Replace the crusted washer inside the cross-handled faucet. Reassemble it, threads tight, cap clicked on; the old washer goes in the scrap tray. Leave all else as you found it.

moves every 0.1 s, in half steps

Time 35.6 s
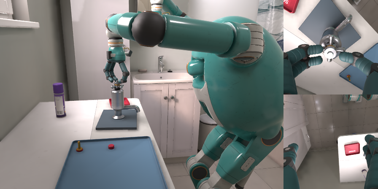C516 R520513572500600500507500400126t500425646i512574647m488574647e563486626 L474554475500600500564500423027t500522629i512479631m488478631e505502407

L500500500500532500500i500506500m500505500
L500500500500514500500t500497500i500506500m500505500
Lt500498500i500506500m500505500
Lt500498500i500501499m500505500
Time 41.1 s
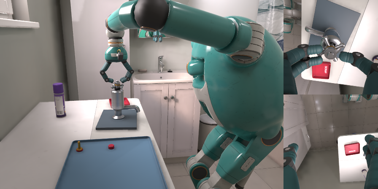C516 R520513572500600500507500400126t500425646i512574647m488574647e563486626 L474554475500600500402500482028t500524629i512478631m488478630e507491408

L501500501500612500500
L500500500500610500500e499508499
L500500500501610501500
L500500500501612501500
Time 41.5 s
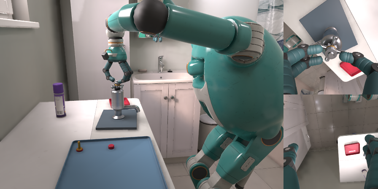C516 R520513572500600500507500400126t500425646i512574647m488574647e563486626 L474554475500600500421500562029t500524629i512478631m488478630e506494407

L500502500500610500500
L500502500499610501500
L500500500500610500500e499504501
L500500500500610500500
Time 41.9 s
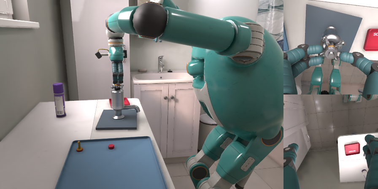C516 R520513572500600500507500400126t500425646i512574647m488574647e563486626 L474554475500600500482500598029t500524629i512478631m488478630e506496407

L500500500500610500500
L500500500500610500500
L500500500501612501500
L500500500501610501500
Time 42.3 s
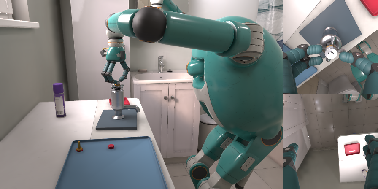C516 R520513572500600500507500400126t500425646i512574647m488574647e562486626 L474554475500600500569500572029t500524629i512478631m488478630e505499407

L500500500500610500500
L500502500499610501500e500502500
L499500501499610501500
L500498500500610500500
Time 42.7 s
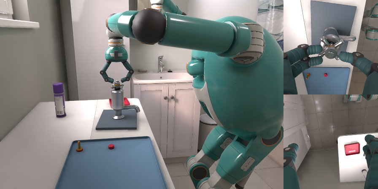C516 R520513572500600500507500400126t500425646i512574647m488574647e563486626 L474554475500600500600500497029t500524629i512478631m488478630e505500407

L500502500500612500500
L500502500500610500500
L500500500500600500500
L499498501500584500500t500494500i500505499m500504500
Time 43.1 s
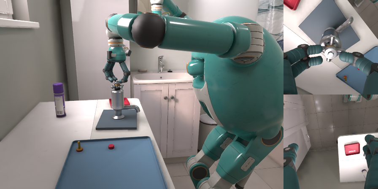C516 R520513572500600500507500400126t500425646i512574647m488574647e563486626 L474554475500600500569500428028t500523629i512478631m488478630e505502407

L500500500500558500500t500493500i500506499m500505500
L500502500500534500500m500505500
L500500500500514500500t500497500i500505500m500505500
Lt500503500i500505500m500505500
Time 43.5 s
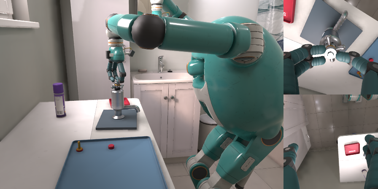C516 R520513572500600500507500400126t500425646i512574647m488574647e563486626 L474554475500600500551500414016t500517630i512484630m488484630e505503407

L500500500500500500500i500505500m500505500
Li500505500m500505500
Lt500497499i500501499m500501499
Lt500490496i500505497m500505497
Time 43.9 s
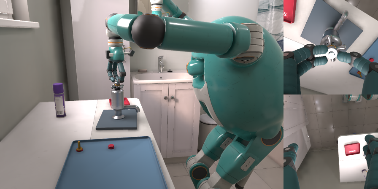C516 R520513572500600500507500400126t500425646i512574647m488574647e563486626 L474554475500600500551500414015t500519629i512487631m488487631e505503407

L501502499t500485492i500510494m500510494
Lt500482489i500514491m500514491
L500502500500474500500t500485490i500513492m500513492e501490499
L500502500500430500500t500487492i500511493m500511493
L500502500500400500500t500489493i500510494m500510494
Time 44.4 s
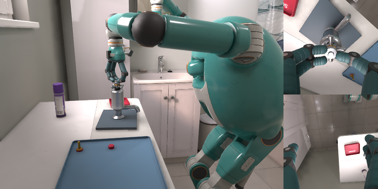C516 R520513572500600500507500400126t500425646i512574647m488574647e562486626 L474554475500600500571500429014t500517629i512486631m488486631e505501407

L500502500500392500500t500490494i500509495m500509495
L500500500500390500500
L500500500500388500500t500491495m500508496
L501500501501388499500i500508496
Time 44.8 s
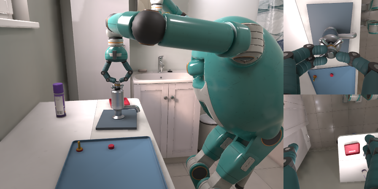C516 R520513572500600500507500400126t500425646i512574647m488574647e562486626 L474554475500600500600500504014t500518629i512486631m488486631e505500407

L501500501501390499500m500507496
L500502500500390500500e501486501
L500502500500388500500t500492495i500507496
L500500500500390500500
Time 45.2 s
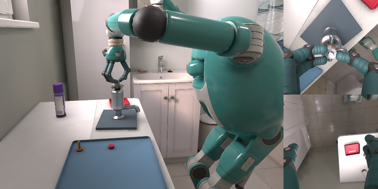C516 R520513572500600500507500400126t500425646i512574647m488574647e562486626 L474554475500600500564500577014t500518629i512486631m488486631e505498407

L500500500500390500500
L499500501500388500500
L499500501500390500500
L500500500500388500500e501486504
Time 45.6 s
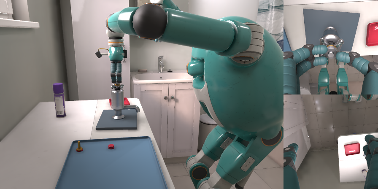C516 R520513572500600500507500400126t500425646i512574647m488574647e562486626 L474554475500600500486500599014t500518629i512486631m488486631e506497407

L500500500500388500500
L500500500500390497500
L500500500501390499500
L500500500500390500500e503484503
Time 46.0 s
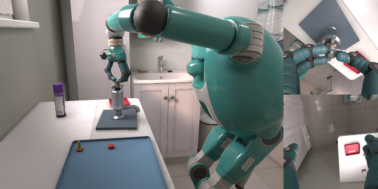C516 R520513572500600500507500400126t500425646i512574647m488574647e562486626 L474554475500600500417500555014t500518629i512486631m488486631e506494407

L500500500499390499500
L500500500499390499500
L500500500500390500500
L500500500500390500500
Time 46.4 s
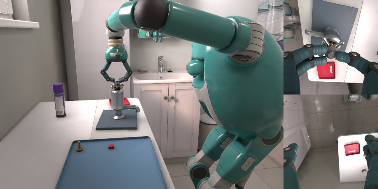C516 R520513572500600500507500400126t500425646i512574647m488574647e563486626 L474554475500600500401500486014t500518629i512486631m488486631e507491408

L500500500500388500500e504482502
L500500500501390499500
L501500499501390499500
L501500499500394500500t500496498i500504498m500503498
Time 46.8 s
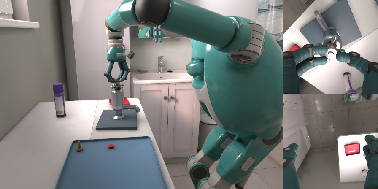C516 R520513572500600500507500400126t500425646i512574647m488574647e562486626 L474554475500600500454500411014t500518629i512486631m488486631e507488409

L501500499499406499500t500500501i500501500m500501500
L500500500500428500500t500502500i500498500m500498500
L500500500500456500500t500503500i500497500m500497500
L500500500500502500500t500506500i500493500m500493500
